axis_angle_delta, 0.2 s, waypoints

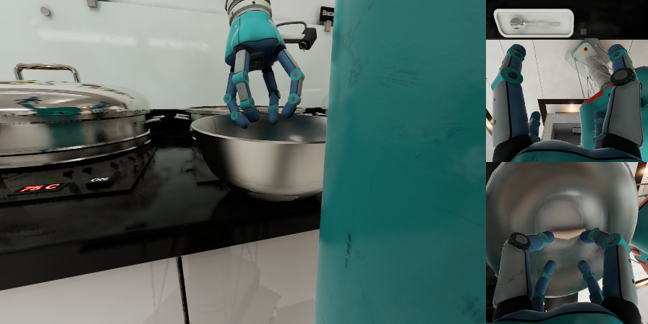R 237 -338 971, -26 16 -95, 3 99 16, 51, tips 0 -32 123, 32 0 123, 0 33 123, -33 0 123. L 419 -1 1174, 0 0 -100, 0 -100 0, 126, tips 0 73 123, 73 0 123, 0 -73 123, -73 0 123. Camera 124 -81 992, 47 -82 -31, -87 -50 0

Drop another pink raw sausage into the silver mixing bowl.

right position: 2.3 -3.0 3.2; rotation: -0.86 -0.36 0.36 0.2; gripper: 5.2; thumb: 0.0 0.0 0.0; index: 0.0 0.0 0.0; middle: 0.0 0.0 0.0; ring: 0.0 0.0 0.0
left position: 0.0 0.0 0.0
